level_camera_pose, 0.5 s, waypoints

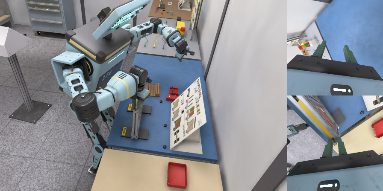R 11 785 882, 0 100 0, 85 0 -53, 18. L 363 812 1514, 29 77 57, -61 61 -51, 56. Base. Camera 1043, 4 63 78, 100 -6 0
R503696470500600500585500447018 L591703629529577557439561449056 B500500500

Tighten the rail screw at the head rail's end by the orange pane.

R503696470499600500581500559018 L591703628
